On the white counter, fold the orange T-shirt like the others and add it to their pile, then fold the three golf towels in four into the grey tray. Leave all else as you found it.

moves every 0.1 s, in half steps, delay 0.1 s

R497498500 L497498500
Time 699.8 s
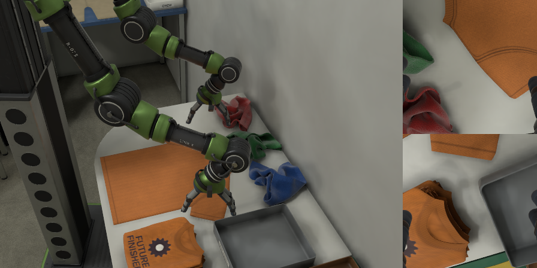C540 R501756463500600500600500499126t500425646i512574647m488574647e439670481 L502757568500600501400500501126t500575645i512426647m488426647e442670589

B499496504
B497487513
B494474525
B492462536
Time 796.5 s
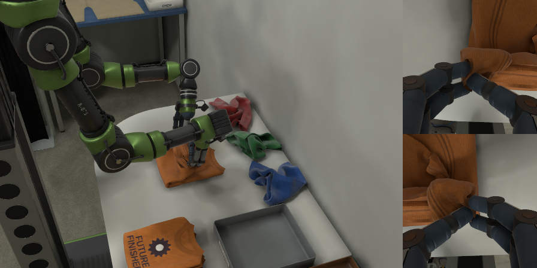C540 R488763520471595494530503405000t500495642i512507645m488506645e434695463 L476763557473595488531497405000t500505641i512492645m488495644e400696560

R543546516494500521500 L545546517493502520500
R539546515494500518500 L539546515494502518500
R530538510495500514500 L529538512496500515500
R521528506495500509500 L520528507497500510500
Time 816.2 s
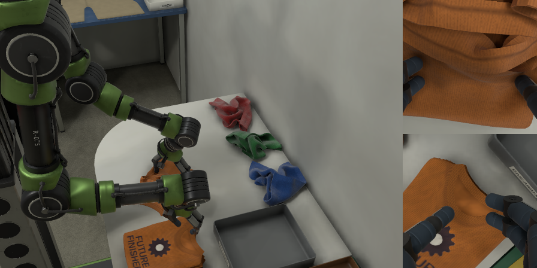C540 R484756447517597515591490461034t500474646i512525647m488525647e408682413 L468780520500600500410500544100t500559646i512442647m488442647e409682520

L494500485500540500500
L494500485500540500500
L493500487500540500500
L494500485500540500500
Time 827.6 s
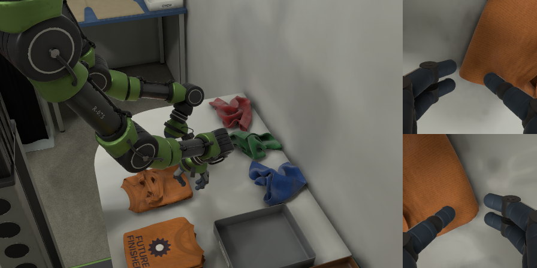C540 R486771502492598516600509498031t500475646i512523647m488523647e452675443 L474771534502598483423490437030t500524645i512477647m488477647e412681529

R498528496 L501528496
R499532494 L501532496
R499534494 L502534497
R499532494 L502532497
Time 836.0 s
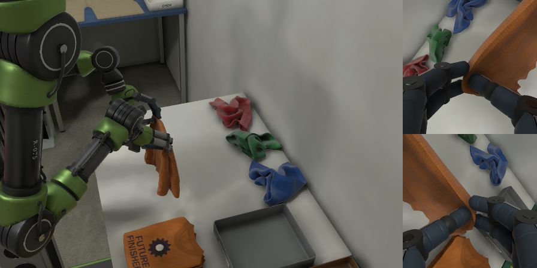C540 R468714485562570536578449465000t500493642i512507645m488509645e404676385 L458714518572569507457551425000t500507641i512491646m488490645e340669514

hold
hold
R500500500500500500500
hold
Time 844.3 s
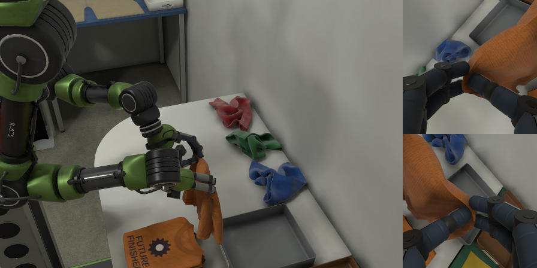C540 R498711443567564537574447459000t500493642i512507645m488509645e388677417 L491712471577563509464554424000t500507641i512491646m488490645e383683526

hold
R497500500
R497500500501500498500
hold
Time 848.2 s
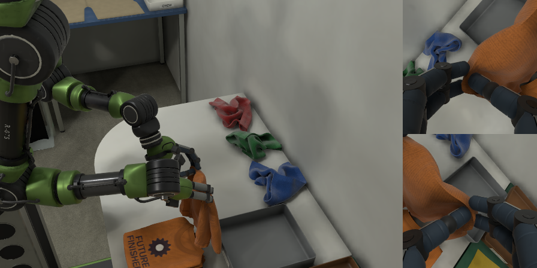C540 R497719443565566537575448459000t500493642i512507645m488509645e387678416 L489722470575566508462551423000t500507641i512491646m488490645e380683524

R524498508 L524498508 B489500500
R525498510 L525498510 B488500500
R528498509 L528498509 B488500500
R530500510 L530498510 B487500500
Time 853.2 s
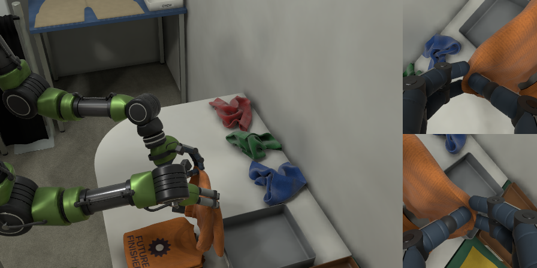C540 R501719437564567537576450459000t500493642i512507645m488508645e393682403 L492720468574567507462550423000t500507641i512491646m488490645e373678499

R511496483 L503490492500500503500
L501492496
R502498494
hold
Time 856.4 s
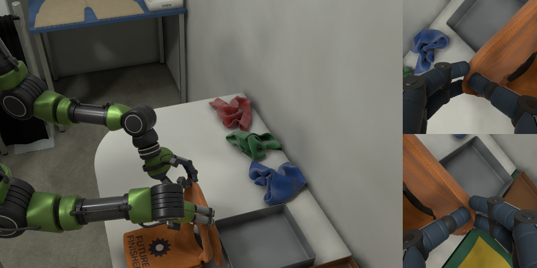C540 R497729432562570536578451461000t500493642i512507645m488508645e389683402 L487729464572569506459549423000t500507641i512491645m488490645e370679499

R453502486 L454502487
R455504486499498502500 L455504486499502502500
R457506487499496502500 L457506487500504503500
R460508487 L459508488
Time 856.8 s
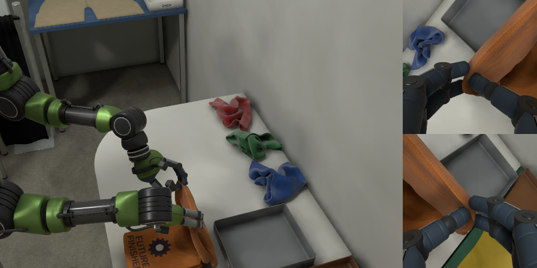C540 R489730429561570537579452462000t500493642i512507645m488508645e382683401 L479729462571570505457549424000t500507641i512491645m488490645e364681500

R459510488498496503500 L459510488499504504500
R460514487 L459514488
R459516488496496502500 L459516488499504504500
R460518487496496502500 L459520488
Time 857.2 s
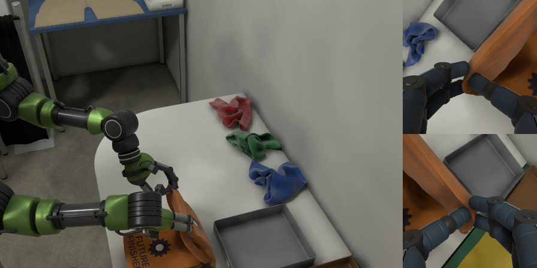C540 R483731427559571538580452464000t500493642i512507645m488508645e377684401 L472731460570572503455548425000t500507641i512491645m488490645e359682500

R459520488498496503500 L460522490499504504500
R461522488498498503500 L460522490
R463522489498498503500 L463522489501502506500
R467520490498498503500 L467520490
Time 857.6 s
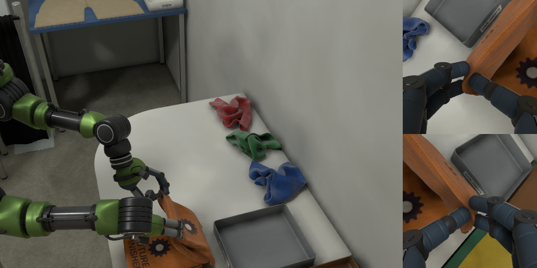C540 R476735425557573538582453467000t500493642i512507645m488508645e372684402 L466735458568573502452546425000t500507641i512491645m488490645e355683501

R473516492498498503500 L473518492500502503500
R479512494 L478514496
R484508495 L484508498499502502500
R490504497
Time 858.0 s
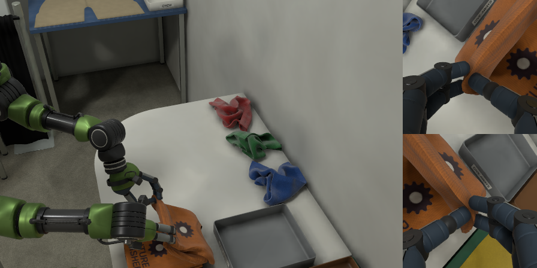C540 R472738423555574537583454468000t500493642i512507645m488508645e369683402 L461738456567574502451546426000t500507641i512491645m488490645e353683502

L496500499
hold
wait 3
R494500501500498500500 L493500500
R491502498 L488502499
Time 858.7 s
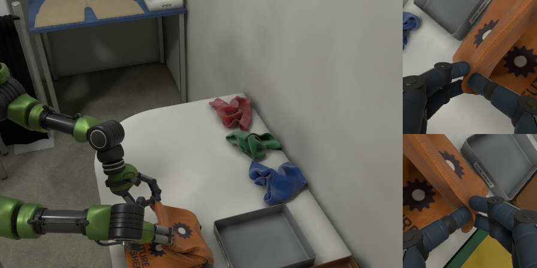C540 R471739423555575537583454468000t500493642i512507645m488508645e368683402 L460739456567575501450545426000t500507641i512491645m488490645e352683502

R484508495499498502500 L482508497500502503500
R476512492498498503500 L476512495
R469516491498498503500 L469516491499504504500
R465518490498496503500 L465520490499504504500
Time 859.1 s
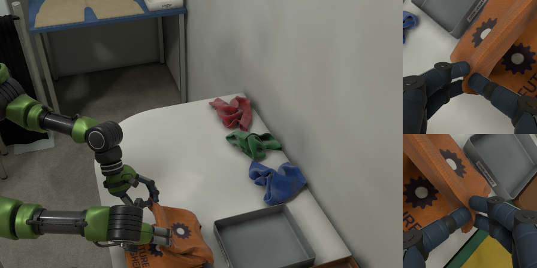C540 R469740422554575537584455470000t500493642i512507645m488508645e367683402 L458740455566575501449545426000t500507641i512491645m488490645e351683503

R463520489496496505500 L463522489499504504500
R463522489496496505500 L463522489501504506500
R463526489496496505500 L463524489501504506500
R465526490496496505500 L465526490501504506500
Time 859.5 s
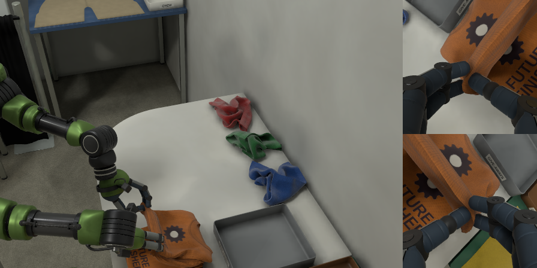C540 R464743421552577537585456472000t500493642i512507645m488508645e364683402 L453743454564577499447544427000t500507641i512491645m488490645e349683504

R467526490 L466528492499504504500
R469526488498496506500 L469528491498504506500
R470528490498496506500 L469528491498504506500
R470530490498496506500 L472528491498504506500
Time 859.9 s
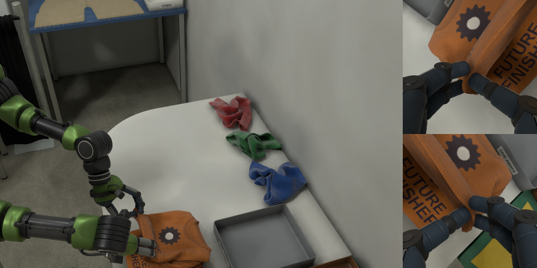C540 R458748419549579537587458474000t500493642i512507645m488508645e361683403 L448748452562579498444542429000t500507641i512491645m488490645e347684504

R472530491496498505500 L470530492
R472532491496498505500 L472530494499502504500
R473532492498498506500 L472532494498502506500
R475532493498496506500 L475532493498504506500
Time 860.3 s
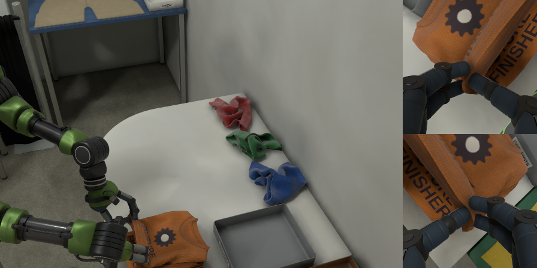C540 R453754418546581537589461477000t500493642i512507645m488508645e360682403 L443753450559581496441540430000t500507641i512491645m488490645e345684505

R476532495 L475534493498504506500
R479532494498496503500 L478532493499504504500
R479530494498498503500 L479532494499502504500
R482528494499498504500 L484528495499502504500
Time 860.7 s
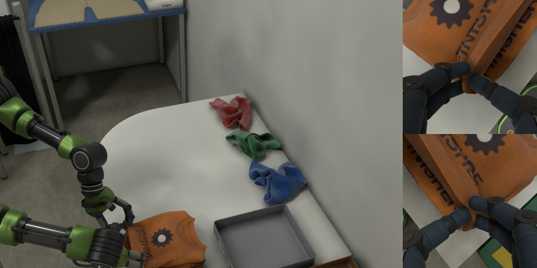C540 R450758417543582537590463478000t500493642i512507645m488508645e360682404 L439758449557582494439537430000t500507641i512492645m488490645e345684505

R485522496499498504500 L487522497
R491514498 L491514498
L493508500499500502500
R496502499
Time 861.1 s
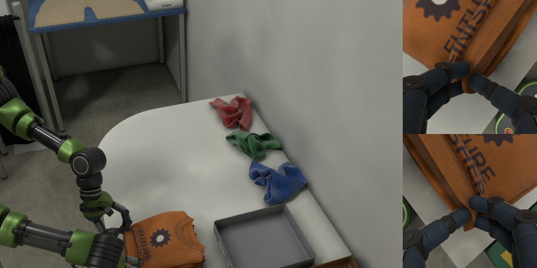C540 R447763416541583537591465480000t500493642i512507645m488508645e360682404 L437763448555584493437536431000t500507641i512492645m488490645e346684505

hold
R498500499
hold
hold
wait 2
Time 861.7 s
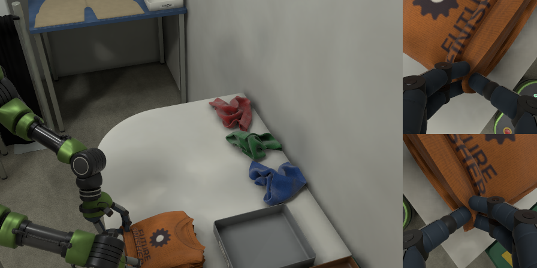C540 R447764416540584537591465480000t500493642i512507645m488509645e360682404 L436764448554584493437535431000t500507641i512492645m488490645e346684505

L498500499
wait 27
Rt500521488i500481491m500481491 Lt500480488i500520489m500520490
R497500500t500519490i500483492m500483492 Lt500481490i500518491m500519491
R496500499t500517491i500485493m500484493 L497500500t500482491i500517492m500518492
Rt500511494i500490495m500489495 L496500499t500488495i500512494m500512494
R496500499t500499501i500501500m500500499 Lt500501501i500500499m500502499
R496500499t500492503i500508501m500506501 L496500499t500509504i500494501m500495501
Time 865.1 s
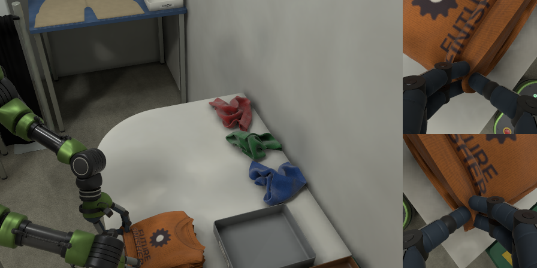C540 R447764416540584537591465480000t500492642i512507645m488509645e360682404 L436764448554584493437535431000t500507642i512491646m488490646e346684505

Rt500491503i500508501m500507501 Lt500510504i500493501m500495501
R496498499t500491503i500508502m500507502 Lt500510503i500493501m500494501
Rt500494501i500506501m500506501 L497498500t500508501i500494500m500495500
Ri500503500m500503500 Lt500503500i500496500
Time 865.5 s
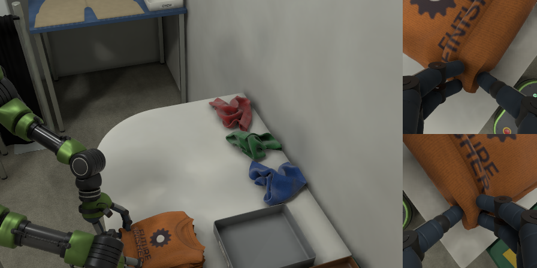C540 R446764415540584537591465480016t500483646i512516647m488516647e360682404 L436764448554584493437535431016t500518646i512485646m488484647e346684505

Rt500499500 L496498499
R497500500
Rt500498500i500503500m500503500 Lt500502499i500498500m500498500
R496500499 L497500500m500498500
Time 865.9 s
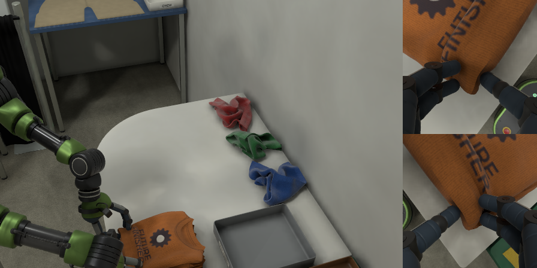C540 R446764415540584537591465480020t500481646i512518646m488518646e360682404 L436764448554584493437535431021t500520646i512482646m488482646e345684505

Lt500502500
hold
Rt500497500i500503500m500503500 Lt500503500i500497500m500497500
R496498502 L496498499t500502500
Ri500502500
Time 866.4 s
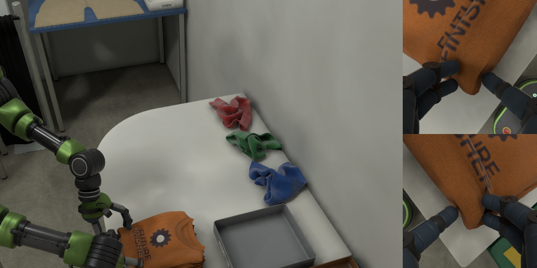C540 R446764415540584537591465480026t500478646i512521646m488521646e359682404 L436764448554584493437535431026t500522645i512480646m488480646e345684505

hold
R496500499t500497500i500503500m500503500 L497500500t500503500i500497500m500497500
L496500502
Ri500502500 L494500501
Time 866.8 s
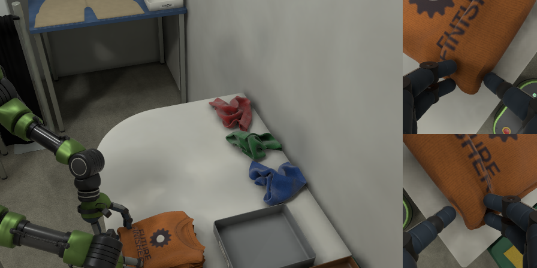C540 R446764415540584537591465480031t500475646i512523646m488523646e359682404 L435764448554584493437535431030t500524645i512477646m488477646e345684505

hold
hold
R497498500
hold
hold
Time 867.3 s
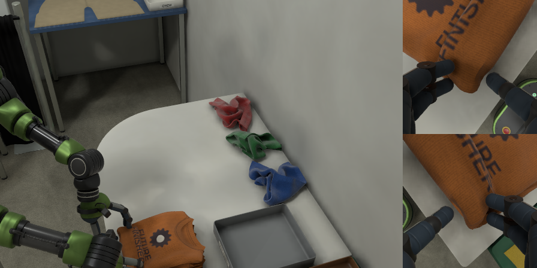C540 R446764415540584537591465480035t500473646i512525647m488526646e359682404 L435764448554584493437535431035t500527645i512475646m488475646e345684505

R497498500
R493494500 L494494498
R487486497 L488486496
R481476495 L481476495
R478468493 L476468495
R478460493 L478460493
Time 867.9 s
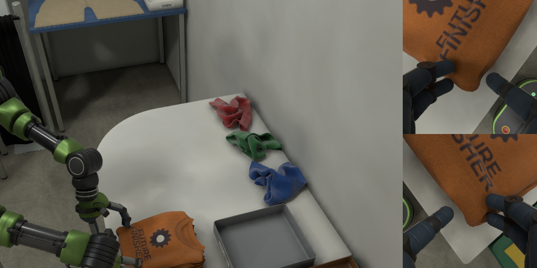C540 R445763415540584537591465480035t500473646i512525647m488526646e357682405 L434763447554584493437535431035t500527645i512475646m488475646e344684506

R479454494 L479456494
R484448495 L484448495
R488446496 L487444497
R490448497 L490446497
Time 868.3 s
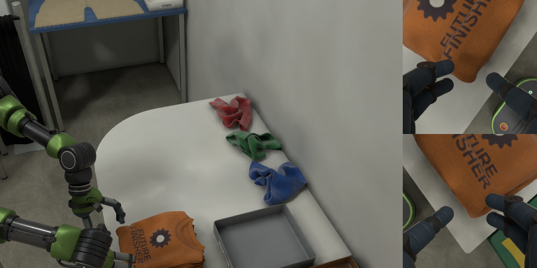C540 R441755414540584537591465480035t500473646i512525647m488526646e353681406 L430755446554584493437535431035t500527645i512475646m488475646e340684508

R493454500 L493454500
R496468499 L496470499
L497484500
hold
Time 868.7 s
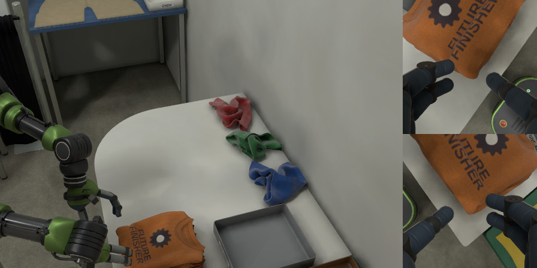C540 R440748413540584537591465480035t500473646i512525647m488526646e350680407 L429748446554584493437535431035t500527645i512475646m488475646e338684509

hold
hold
hold
B505503500
B514508500
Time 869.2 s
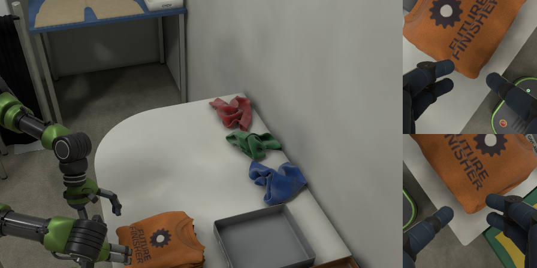C540 R440747413540584537591465480035t500473646i512525647m488526646e350680407 L429747446554584493437535431035t500527645i512475646m488475646e338684509

B524513500
B533518500
B541522500
B548526500
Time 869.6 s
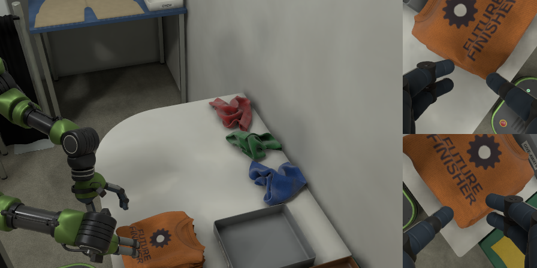C540 R444747418541583537591465480035t500473646i512525647m488526646e357680414 L434747451555584494437536431035t500527645i512475646m488475646e346684517

B553529500
B556531500
B557531500
B557531500
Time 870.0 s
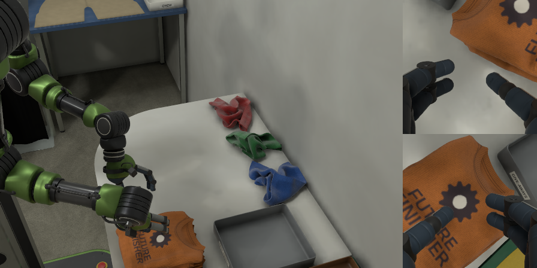C540 R465747440540584537591465480035t500473646i512525647m488526646e375680433 L454747472554584493437535431035t500527645i512475646m488475646e364684535

B555530500
B552529500
B547526500
B540522500
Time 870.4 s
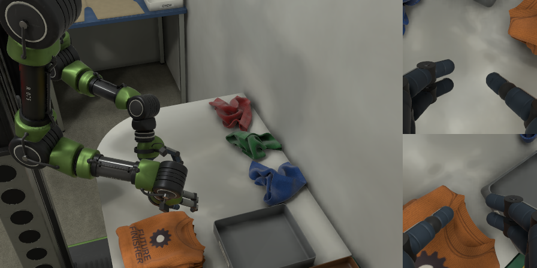C540 R484747460540584537592465480035t500473646i512525647m488526646e394680453 L474747493554584493437535431035t500527645i512475646m488475646e383684555

L495498496 B531517500
B522512500
B513507499
hold
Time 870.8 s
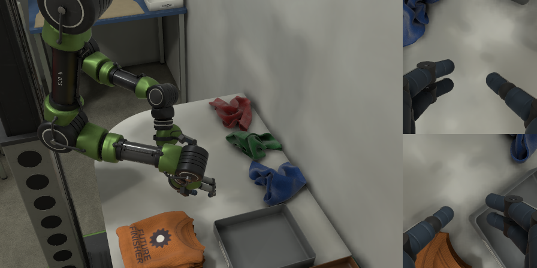C540 R496747472540584537592465480035t500473646i512525647m488526646e405680465 L485747505554584493437535430035t500527645i512475646m488475646e394684568

hold
hold
R500500500
hold
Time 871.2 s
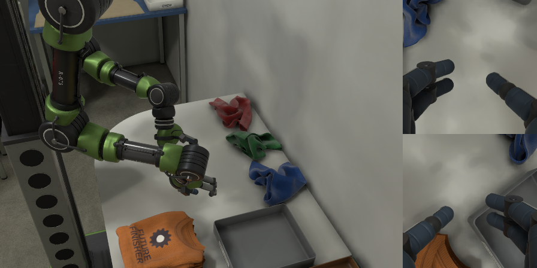C540 R496747472540584537591465480035t500473646i512525647m488526646e406680466 L485747505554584493437535431035t500527645i512475646m488475646e395684568

hold
hold
hold
hold
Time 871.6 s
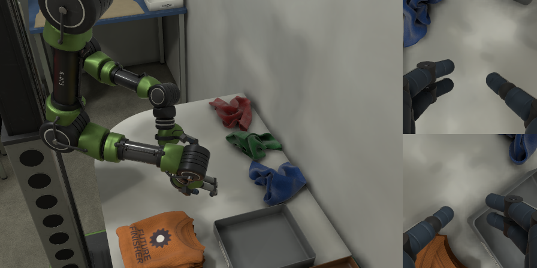C540 R497747472540584537591465480035t500473646i512525647m488526646e407680466 L486747505554584493437535431035t500527645i512475646m488475646e395684568

R500496497500502500500 L501496506499498502500
R504494498502506501500 L509494515498494503500
R511490499502512504500 L520490530495488506500
R518486499502516504500 L531488544494480511500
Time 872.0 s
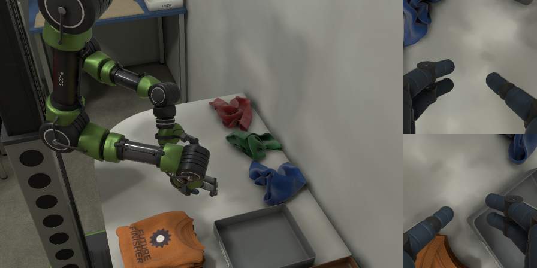C540 R497747472541584537591465479035t500473646i512525647m488526646e407680466 L486747506554584493437534430035t500527645i512475646m488475646e395684568

R524480498502522507500 L540484559492474514500
R528478496502526507500 L549480568491470515500
R529476495504528508500 L554478571489466517500
R528474496504530508500 L558478572488464519500
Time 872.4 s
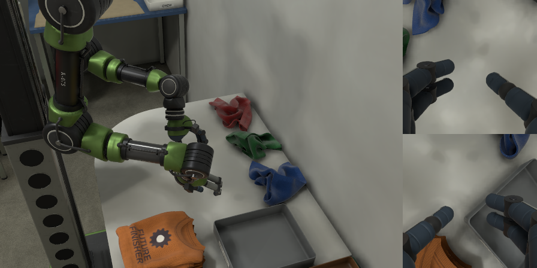C540 R500744472542585533589468468035t500473646i512525647m488526646e409681465 L493744514548588496445527421035t500527645i512475646m488475646e397684566

R528474496505532509500 L562478568490464520500
R527474498505532509500 L562480563490464520500
R526474500505532509500 L564480554488464519500
R523474503503530510500 L565482547488464519500
